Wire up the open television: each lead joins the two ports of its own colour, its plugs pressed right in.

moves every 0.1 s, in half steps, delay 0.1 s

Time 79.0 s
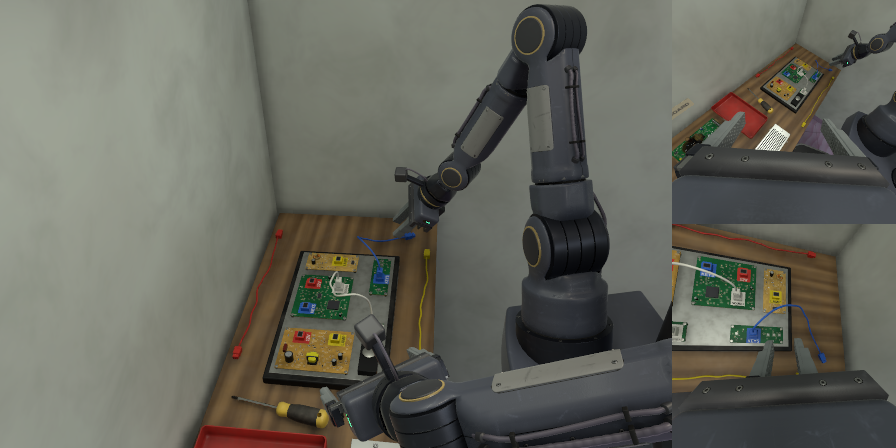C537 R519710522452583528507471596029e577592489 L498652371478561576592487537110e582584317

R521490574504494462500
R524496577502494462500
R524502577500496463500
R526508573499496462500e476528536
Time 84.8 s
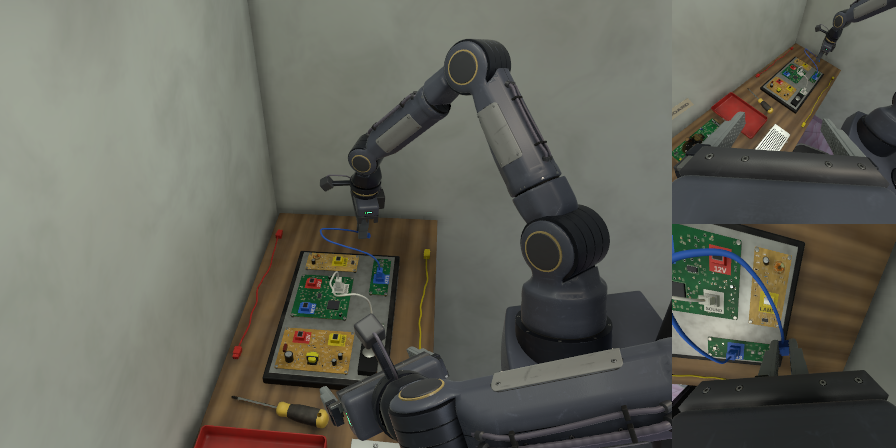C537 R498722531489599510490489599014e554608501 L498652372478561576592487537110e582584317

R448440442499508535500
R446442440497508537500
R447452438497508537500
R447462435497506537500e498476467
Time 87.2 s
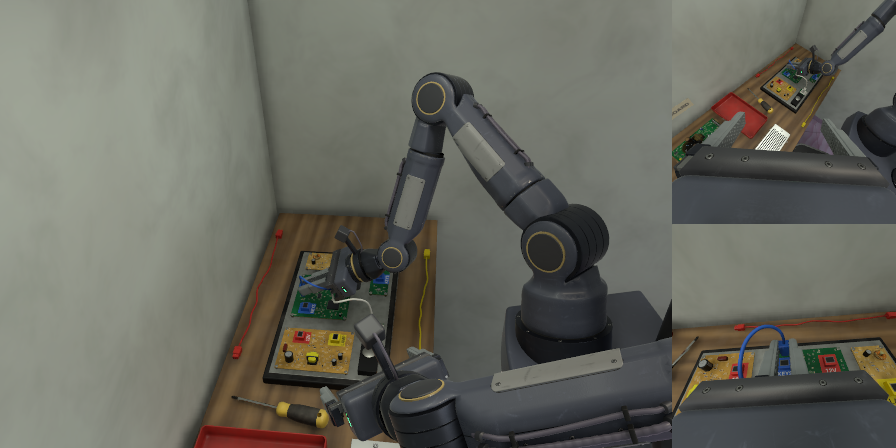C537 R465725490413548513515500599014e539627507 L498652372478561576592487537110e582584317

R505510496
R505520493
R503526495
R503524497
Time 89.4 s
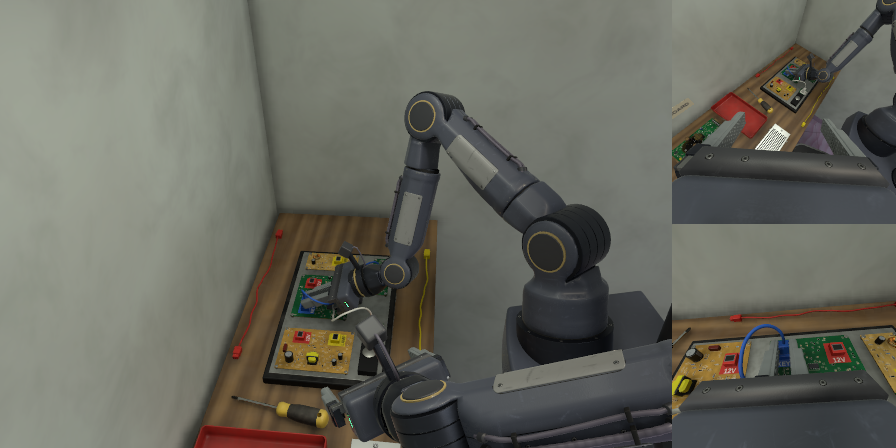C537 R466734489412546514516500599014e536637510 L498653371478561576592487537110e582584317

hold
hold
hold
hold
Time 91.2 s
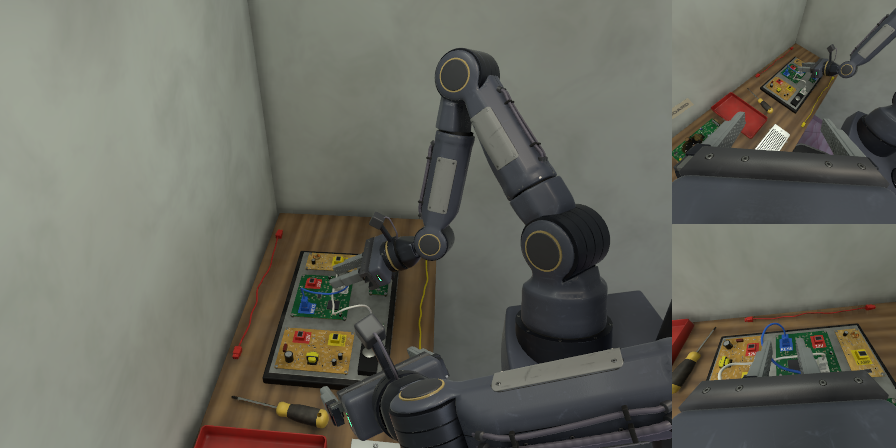C537 R484713486414549515518501598034e551612504 L498652372478561576592487537110e582584317

R523422496483522486500
R513430497481524484500
R507436496481524484500
R505444496483522486500
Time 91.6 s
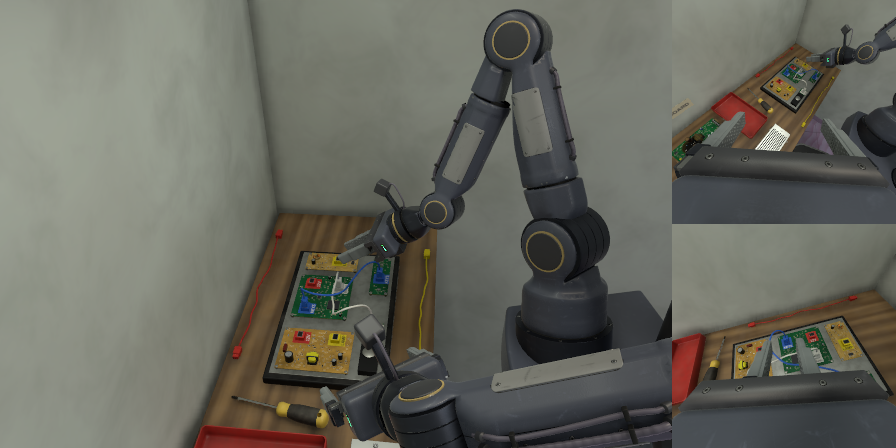C537 R489696485422559520532510594034e567591486 L498652371478561576592487537110e582584317

R503450497485520489500
R502458499488516492500
R500466500489512493500
R500472503490512495500
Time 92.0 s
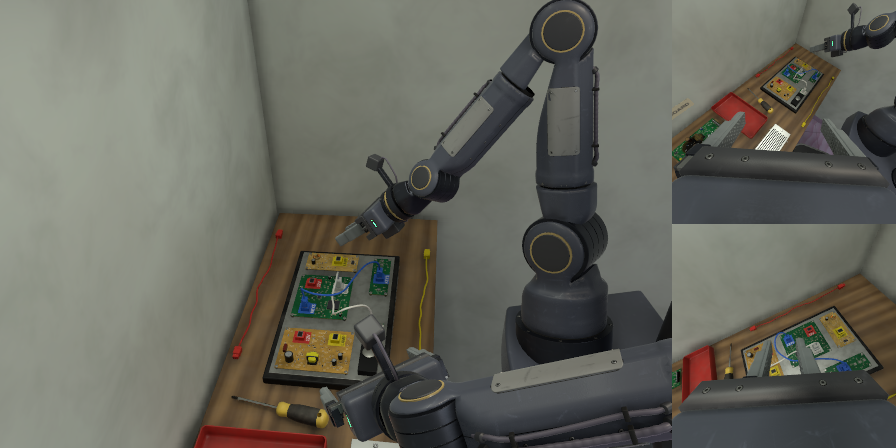C537 R490685484431568524546517587034e579584474 L498652371478561576592487537110e582584317

R500472500490512495500
R499472498492512494500
R499470498492512494500
R497466500490514495500
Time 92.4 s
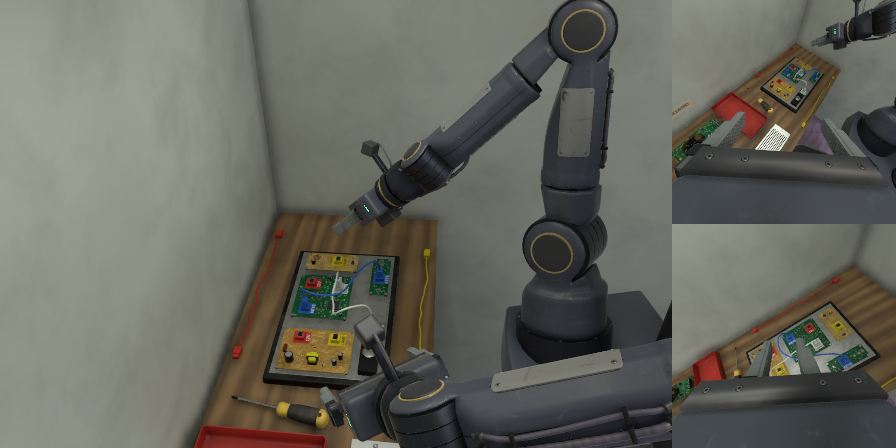C537 R489680484435572524554521582034e583583471 L498652371478561576592487537110e582584317

R492462499488516495500
R483454496485520492500
R475450492482524492500
R461456488479526491500
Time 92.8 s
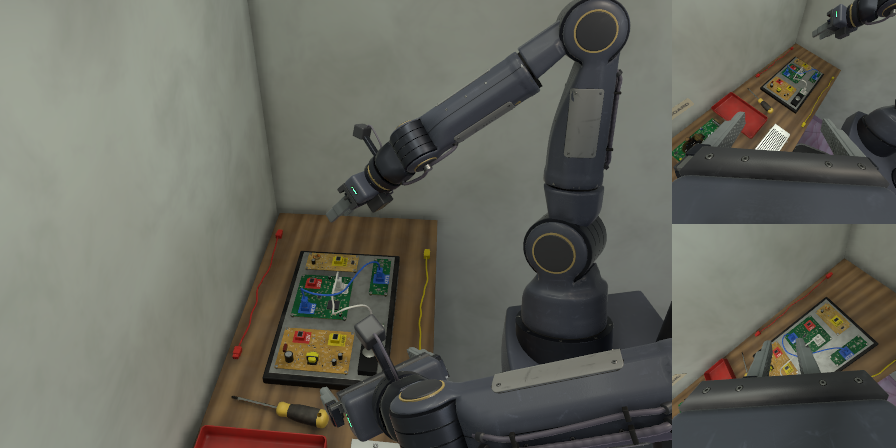C537 R486671484442577526564525572034e586582470 L498652371478561576592487537110e582584317

R447466487477528491500
R436486486476530494500
R432506485476532494500
R429526485475532495500
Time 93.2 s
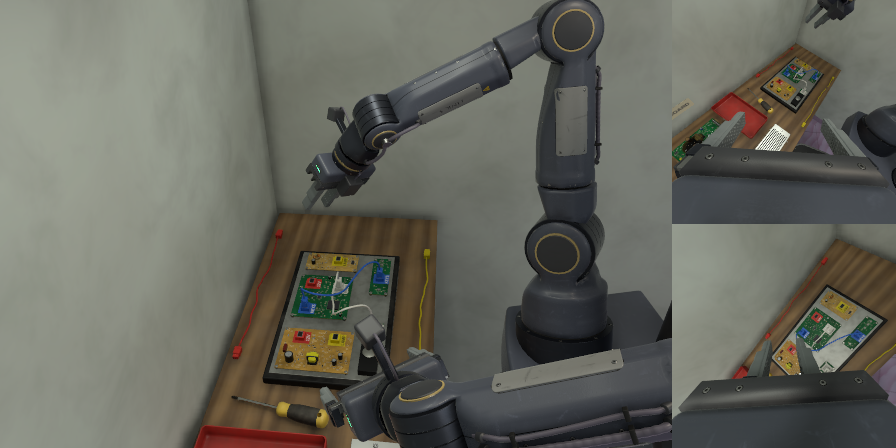C537 R476664481452584523579531553034e576585476 L498652371478561576592487537110e582584317

R432538485476530497500
R435548485475530498500
R436552484475530498500
R439558484475530498500
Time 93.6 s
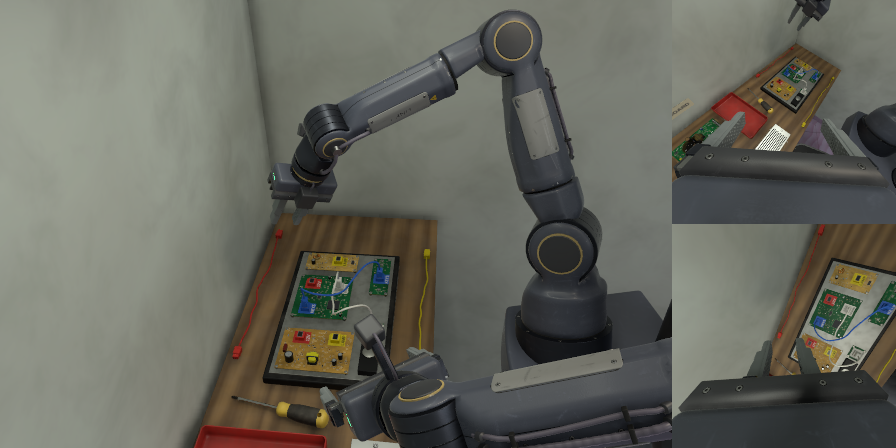C537 R460672478459590517589535528034e557592482 L498652371478561576592487537110e582584317

R443560483473528499500
R449560483472526501500
R452562483470526499500
R457564484470526499500
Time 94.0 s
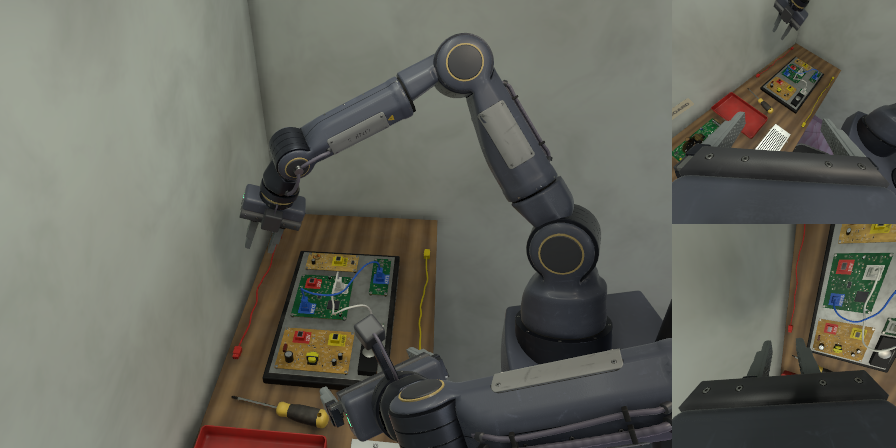C537 R448685475464593507593536501034e541602485 L498652371478561576592487537110e582584317

R460568484469524500500
R467568483469522500500
R472568482467522499500
R477566483467520499500e472566532
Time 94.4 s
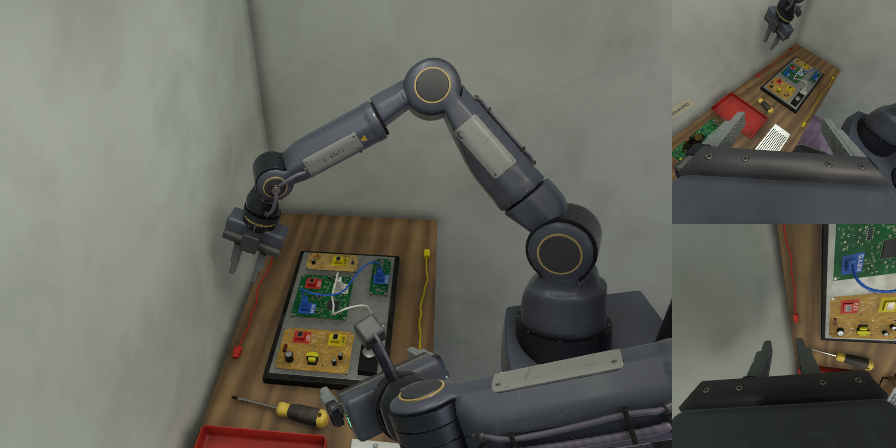C537 R439700471465593492591533476034e530614489 L498652371478561576592487537110e582584317

R483568483466520500500e481578545
R489566483465518499500e489588552
R491568484465518499500e493598553
R490566485463516500500e498604549
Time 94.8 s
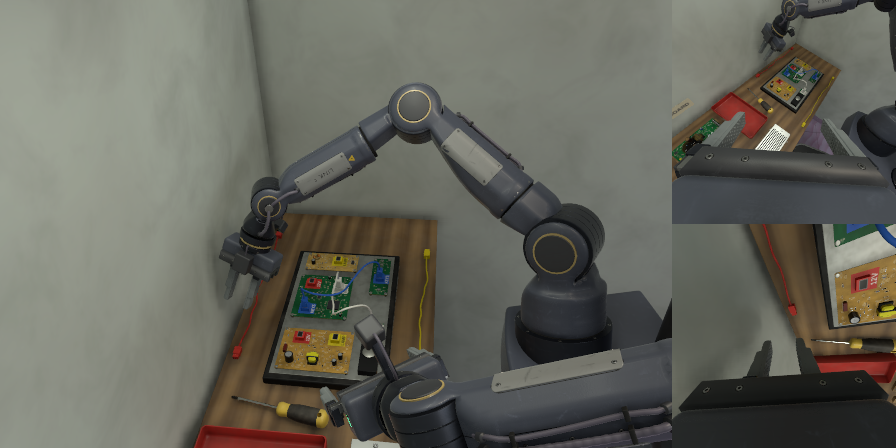C537 R434715468463589474587523456034e526629497 L498653371478561576592487537110e582584317

R493564485462514498500e501604541
R494558487466514497500e505604533
R495550488472512498500e505588522
R496538493477508498500e505568512
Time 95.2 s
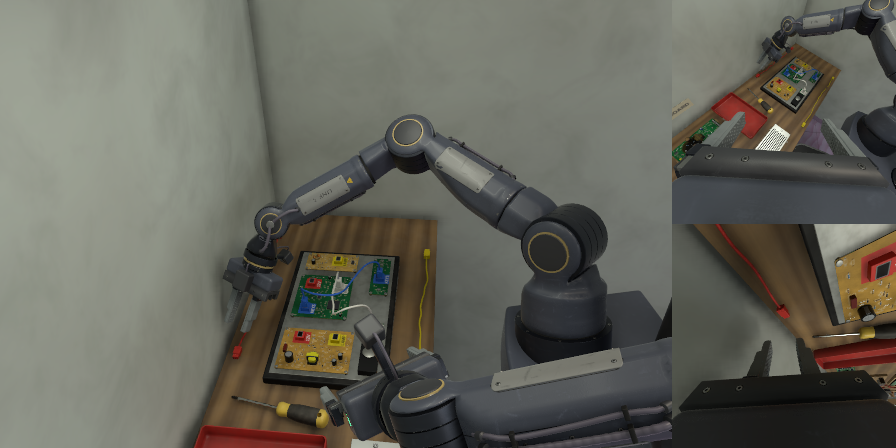C537 R432728465461581456581508442034e526651506 L498652372478561576592487537110e582584317

R499524496486504499500e502548506
R502510499493502501500
R503502497
R503498497500500500500
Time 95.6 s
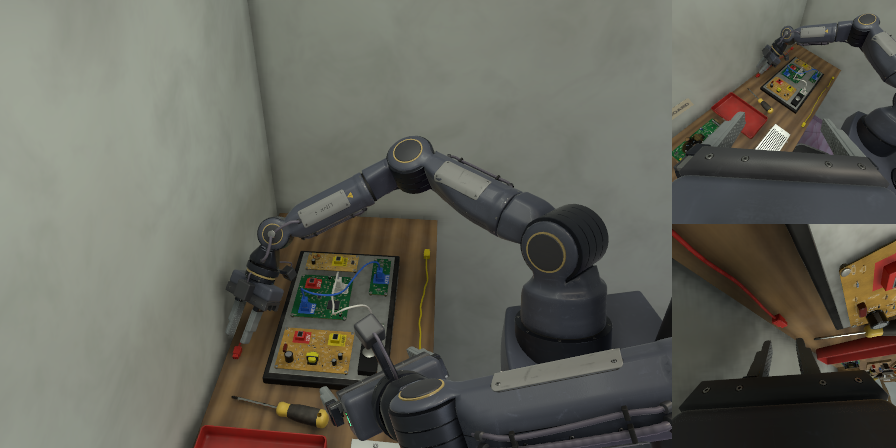C537 R431735464460575448579500438034e527662508 L498652372478561576592487537110e582584317

hold
hold
hold
hold
R499504498507500502497
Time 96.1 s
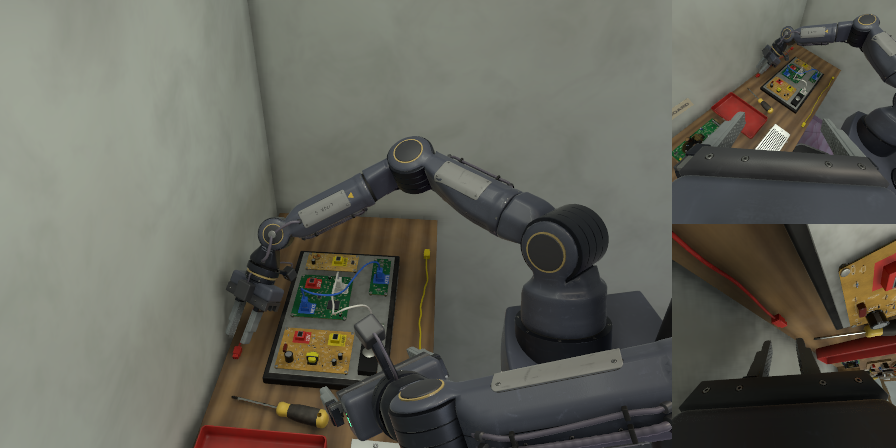C537 R432735464460575448579500438034e527662508 L498652372478561576592487537110e582584317

R497510500515500505500
R493516498525502510500
R493522498530502511500
R496526498526500509500
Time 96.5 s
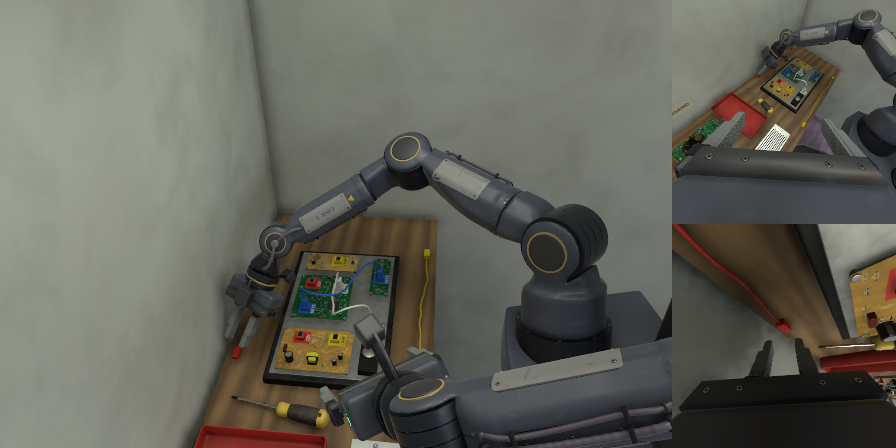C537 R430738464456579459578512438031e526659507 L498652372478561576592487537110e582584317

R497528500516500507500
R498524501508500503500
R502520499
R502508499
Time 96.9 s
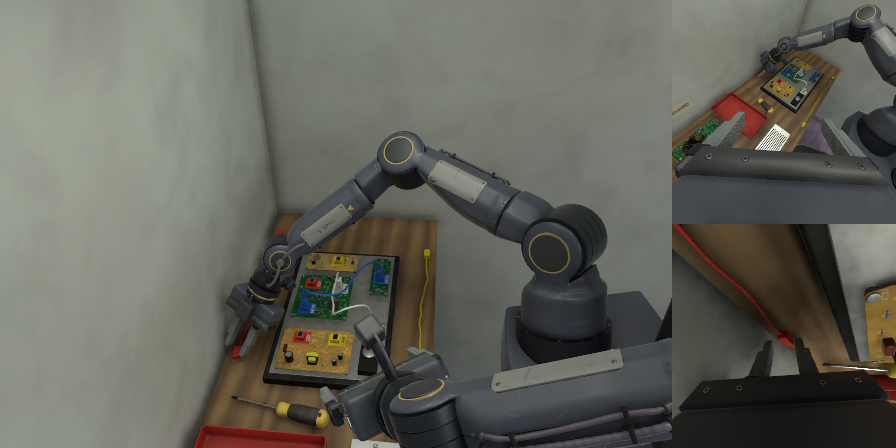C537 R429744464453582467577521440031e522656503 L498652372478561576592487537110e582584317

hold
hold
R502498499500500500469
hold
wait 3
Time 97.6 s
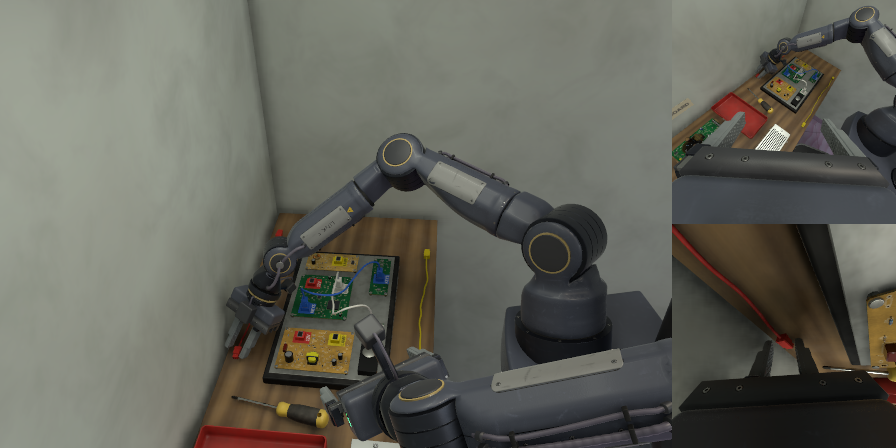C537 R429745464453582467577521440030e522657503 L498652372478561576592487537110e582584317

hold
hold
hold
R503492500504498502500
R506482500508496503500
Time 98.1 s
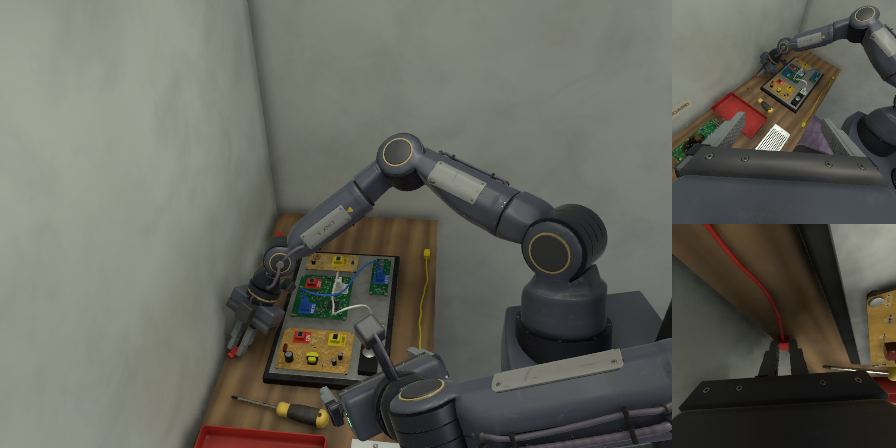C537 R429744464453582467578521440014e522657503 L498652372478561576592487537110e582584317

R506468500514490507500
R510462499519484507500
R514456501525480508500
R516452500529480509500
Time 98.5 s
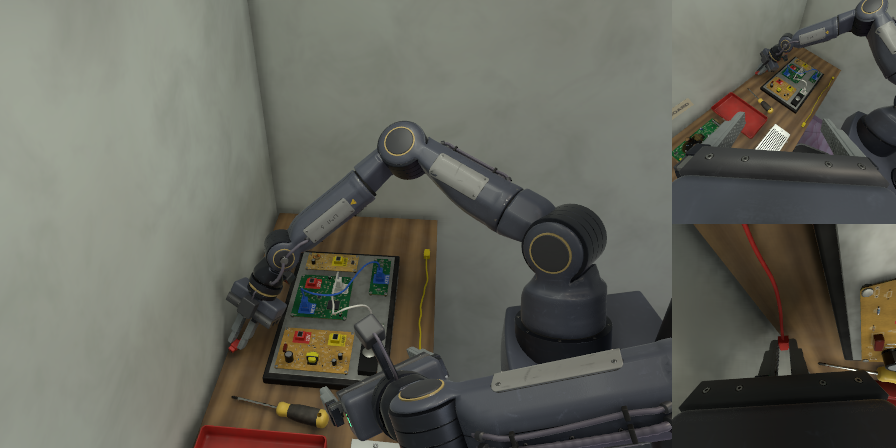C537 R431738464452583473581531450014e522650502 L498652372478561576592487537110e582584317

R517452501529478509500
R520454502529476509500
R521454503529476509500
R521454500528476508500
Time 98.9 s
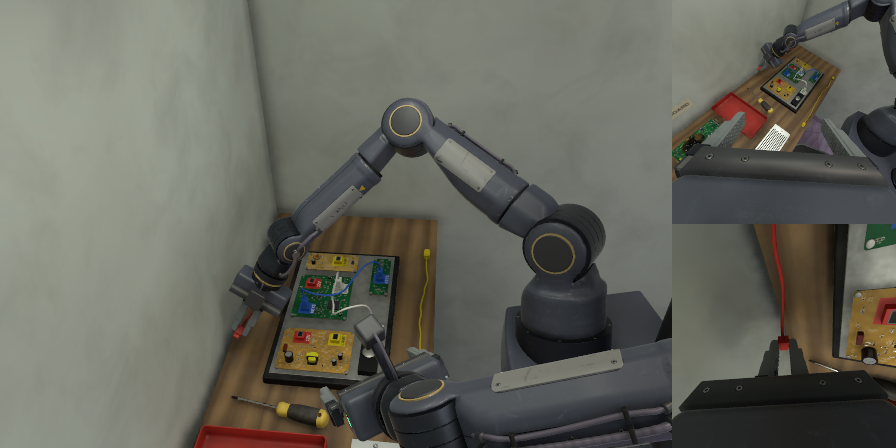C537 R434729465449584482585545472014e524635498 L498652372478561576592487537110e582584317

R521454503528476508500
R521456503528476508500
R523456502528476508500
R524456500528476508500
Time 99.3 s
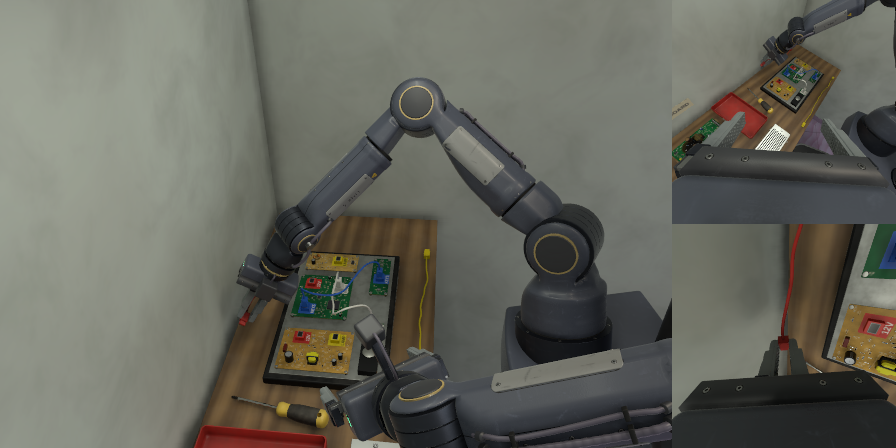C537 R438719465447584491585553498014e527623494 L498652372478561576592487537110e582584317

R525458502528476508500
R527458504528474508500
R531460502528474508500
R535464504528476508500
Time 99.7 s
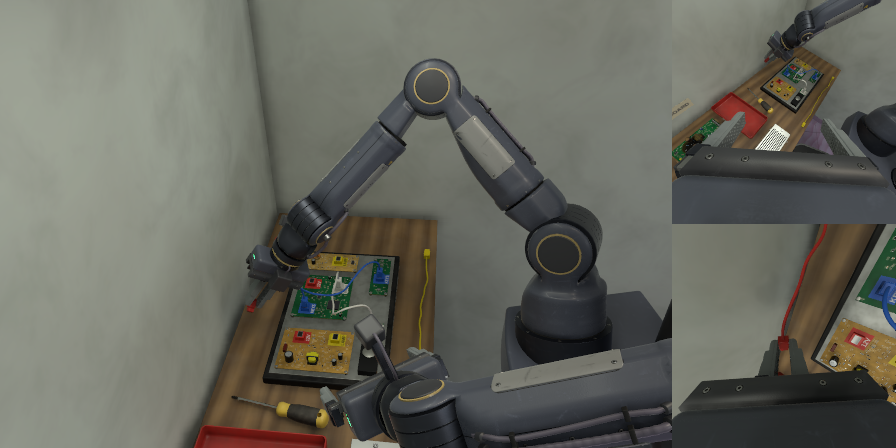C537 R444711466443582498579556525014e532613490 L498652371478561576592487537110e582584317

R537470503526476506500
R539474503528474505500
R542480503528476508500
R545486506528476508500
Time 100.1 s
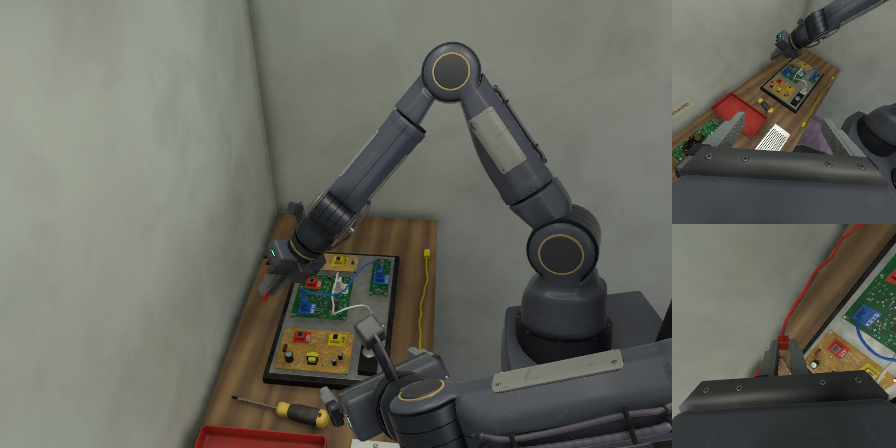C537 R451705467439579503570552550014e539604486 L498652371478561576592487537110e582584317

R545496506528476508500
R546504505529474507500
R541512505528476508500
R535520504528476508500
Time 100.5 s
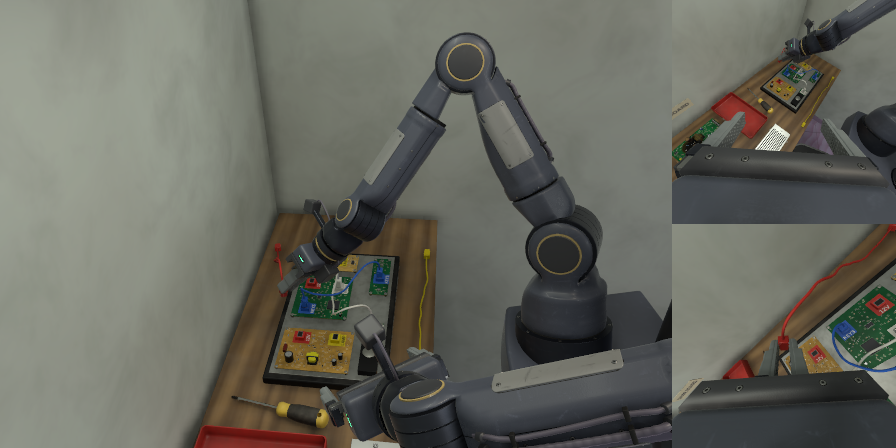C537 R461704468434575508556542571014e544601487 L498652371478561576592487537110e582584317

R528528502529476509500
R518534500529476509500
R511540498529476509500
R505542496529476509500
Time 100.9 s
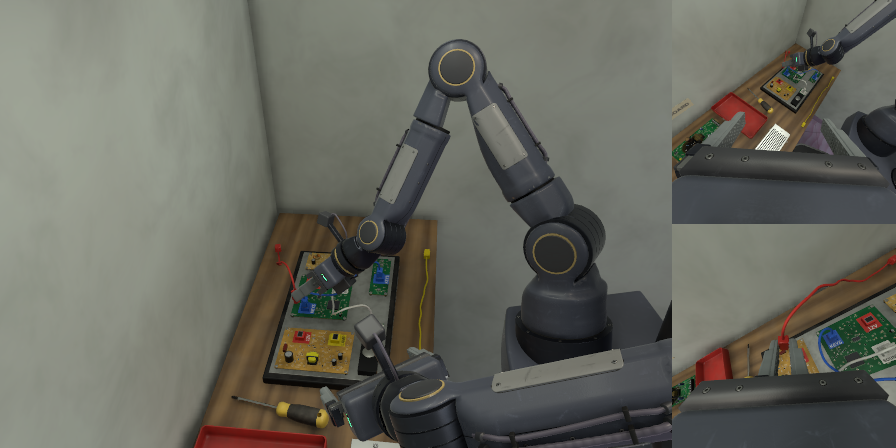C537 R466711469428568511540529587014e543606492 L498652371478561576592487537110e582584317

R500542497529476509500
R499542498529478509500
R500538500528482508500
R500532497523484509500
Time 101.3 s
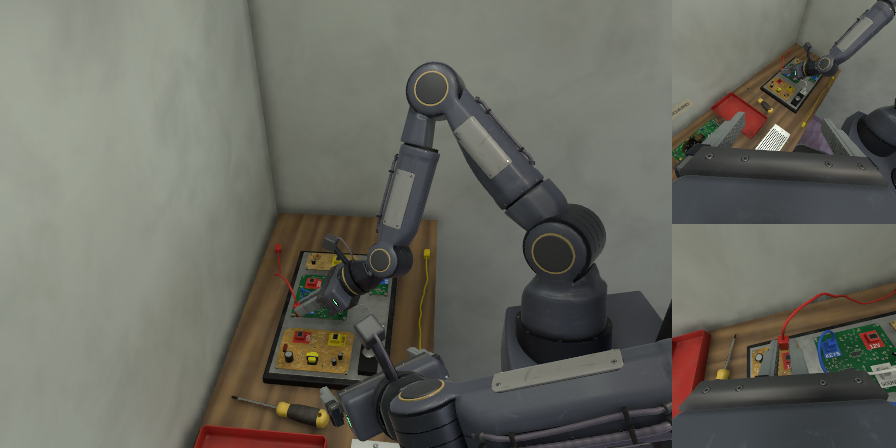C537 R465720468422561512524511597014e535617497 L498652371478561576592487537110e582584317

R500522497516488507500
R502514499511492504500
R501506502507496502500
hold
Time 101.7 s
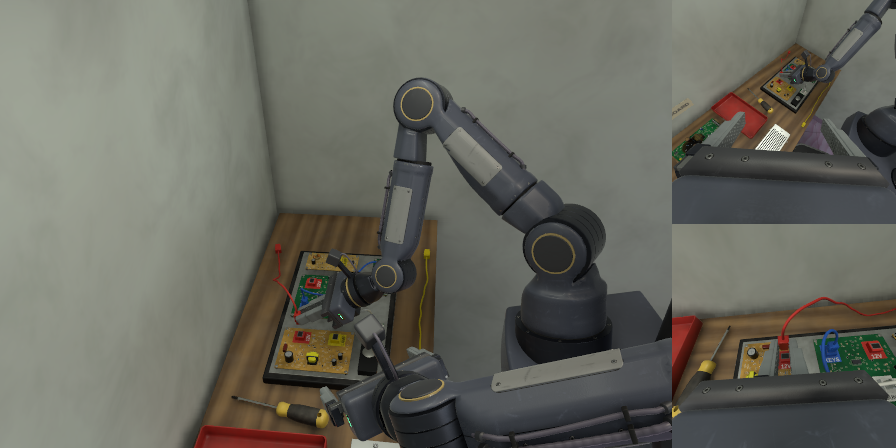C537 R465725468418557512516501599014e530625498 L498652372478561576592487537110e582584317

hold
hold
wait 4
R503504497500500497500
R505512496
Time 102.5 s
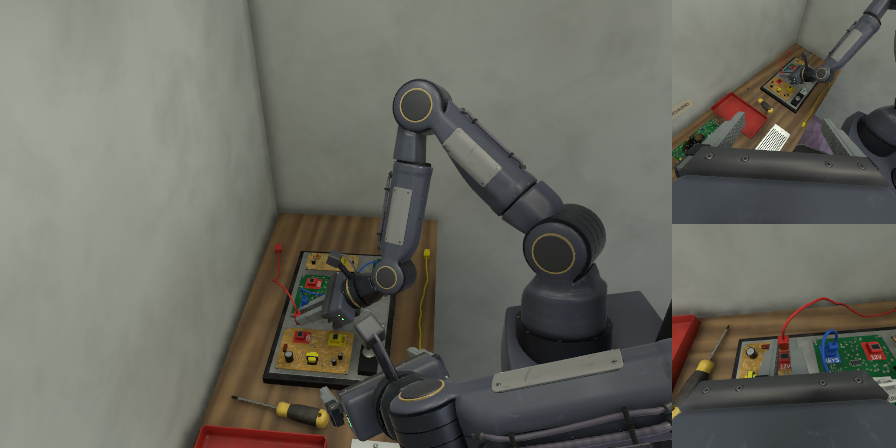C537 R465725468418556513515500599014e529625498 L498652371478561576592487537110e582584317

R505520496499500496500
R503526497499500496500
R503526497
R503524497
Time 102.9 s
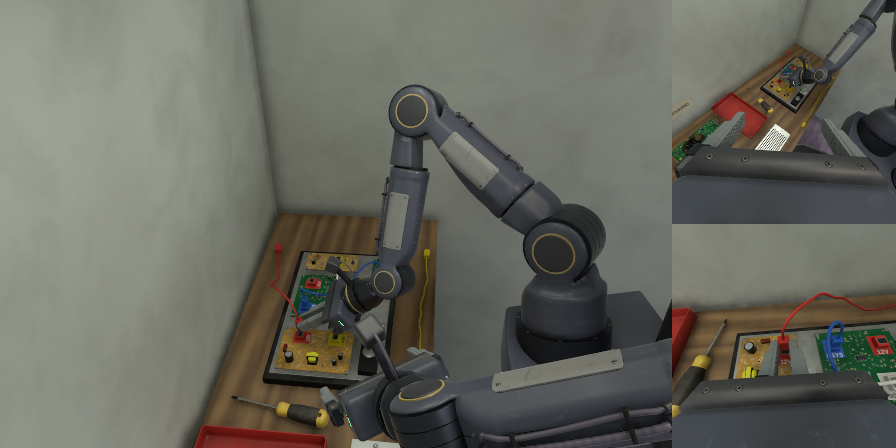C537 R465730468420559512515500599014e528628498 L498652371478561576592487537110e582584317

R503520500
R501514502
R502512499
R501514502
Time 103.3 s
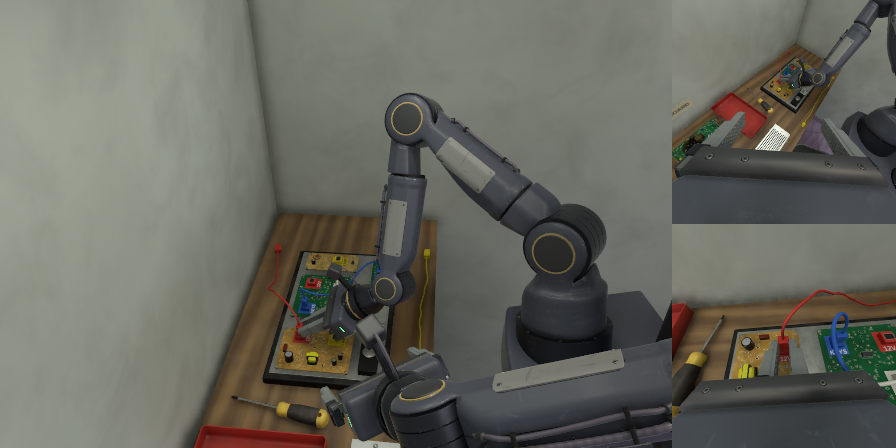C537 R465733467420558512515500599014e526632499 L498652371478561576592487537110e582584317

R501514502
hold
hold
R501518502
R498520501
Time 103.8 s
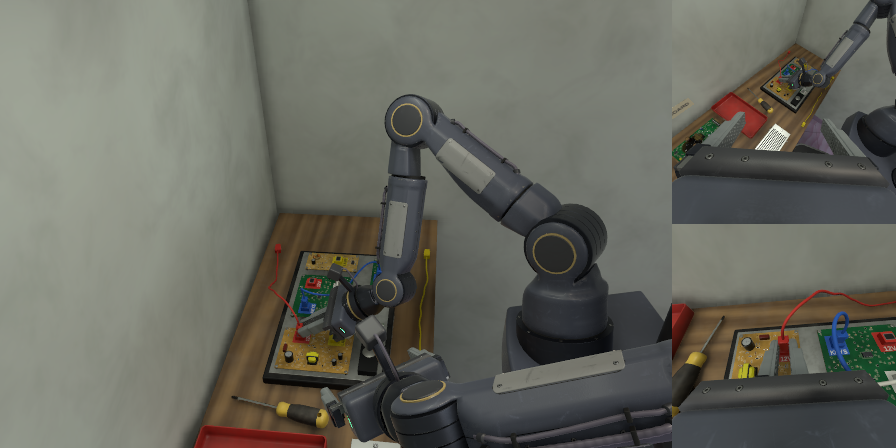C537 R465733467419557513515500599014e525633499 L498653371478561576592487537110e582584317

hold
R501520502
hold
hold
R503510500
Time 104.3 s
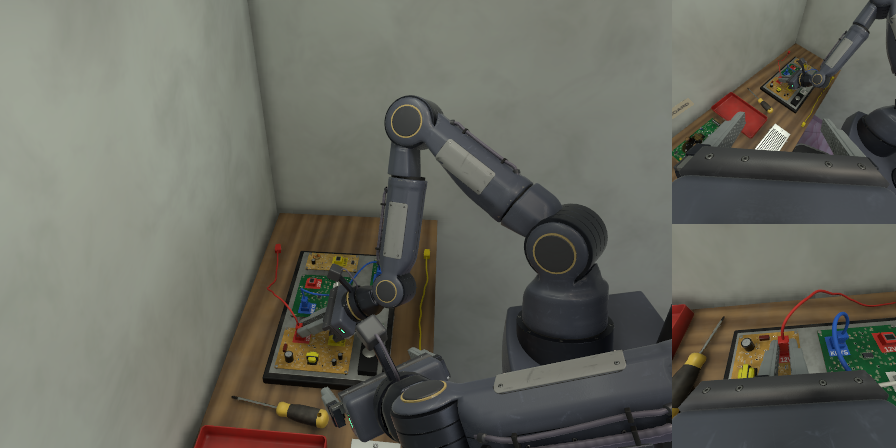C537 R465733467419557513515500599014e525633499 L498652371478561576592487537110e582584317

R503500500
R503480500
R503462503
R503458503
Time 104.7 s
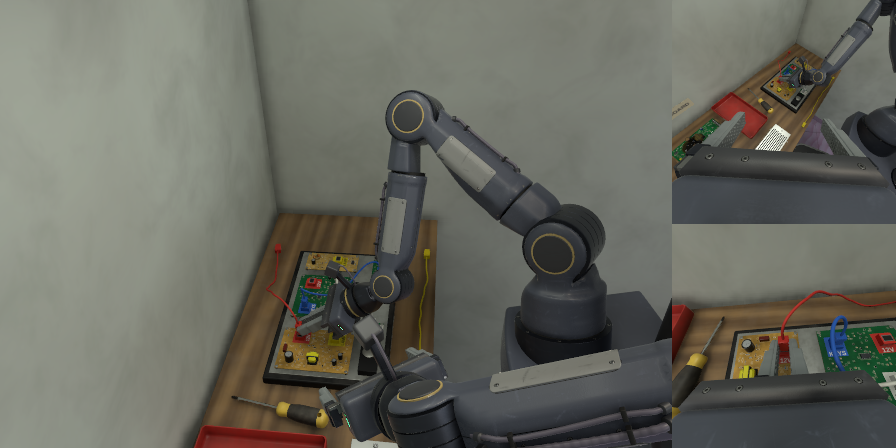C537 R465731468420559512515500599014e526631498 L498653371478561576592487537110e582585317

R501470502
R500484500
hold
hold
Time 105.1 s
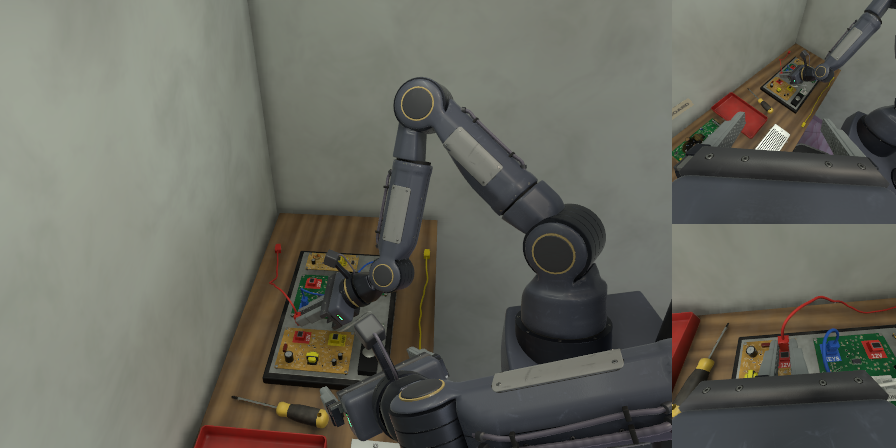C537 R465726468420559512515500599014e530624497 L498652371478561576592487537110e582584317

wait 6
R501500502
hold
hold
hold
R503504497501500504500
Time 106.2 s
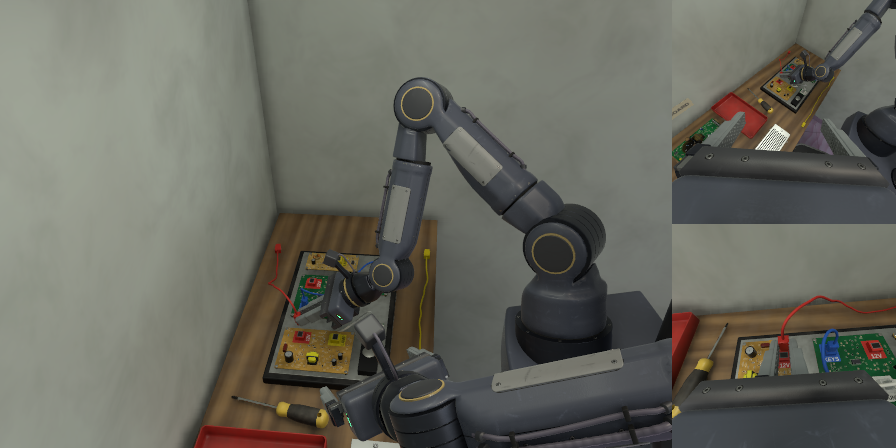C537 R465726468420559512515500599014e530624498 L498652371478561576592487537110e582584317

R503510497501500507500
R503518497502500509500
R503524497502500509500
R503526497
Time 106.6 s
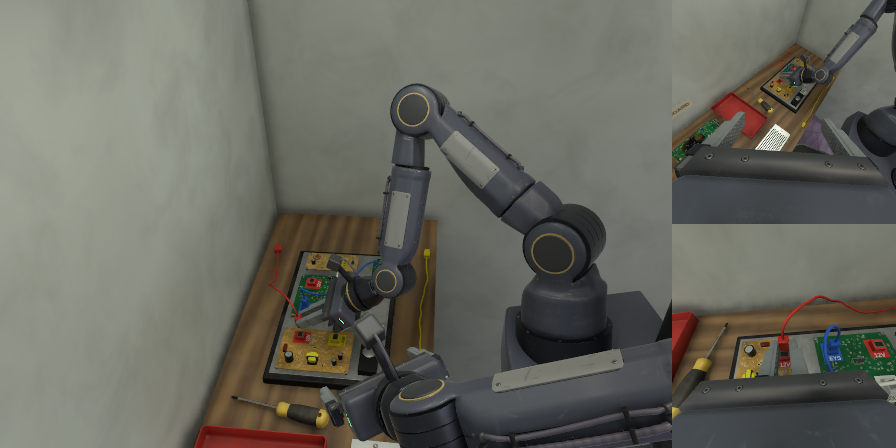C537 R465728468418556513515500599014e528629499 L498652371478561576592487537110e582584317

R502524499500500503500
R500520500
R502516499
R503512500
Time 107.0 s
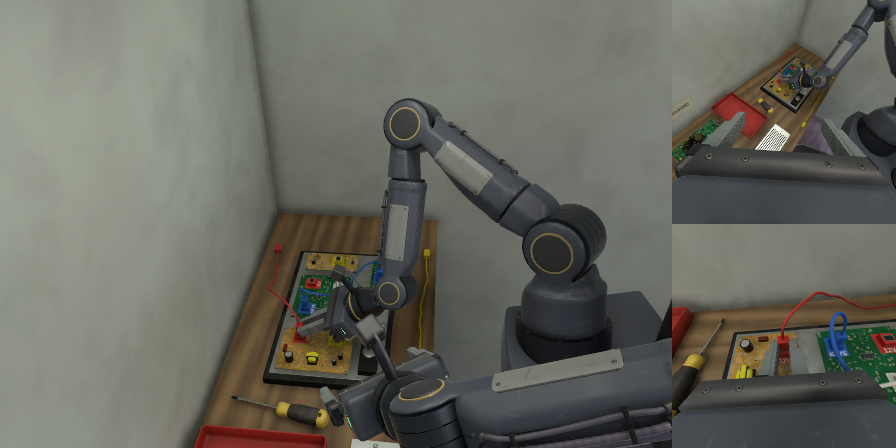C537 R465733468416553513515500599014e525636501 L498652371478561576592487537110e582584317

R501514502
R501512502
hold
hold
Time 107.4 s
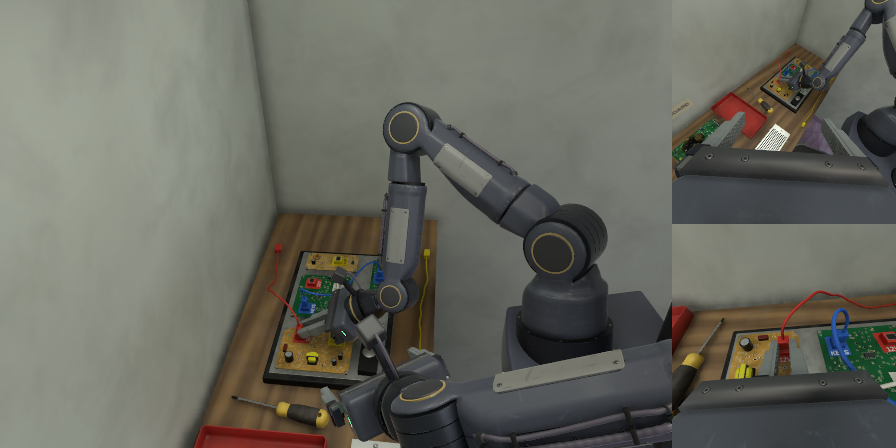C537 R465734468416552513515500599014e525638501 L498652371478561576592487537110e582584317

hold
R500512500
R497520500
hold
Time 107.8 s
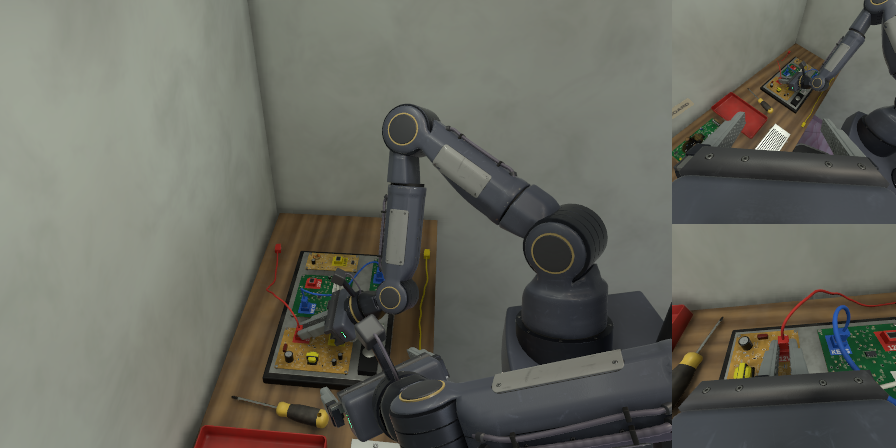C537 R465735468416552513515500599014e525639501 L498652371478561576592487537110e582584317

R497520500
hold
hold
R500510500
R503500500499500496515
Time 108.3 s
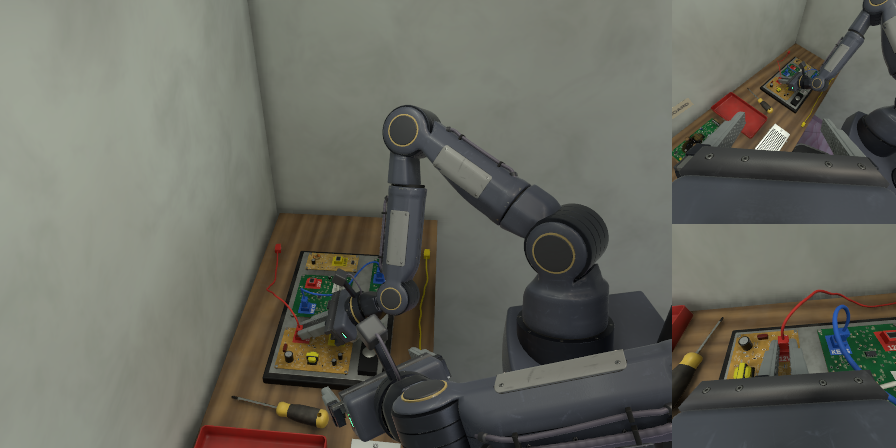C537 R465735468415552513515500599014e524639501 L498652371478561576592487537110e582584317

R504498499499500496500
hold
hold
hold
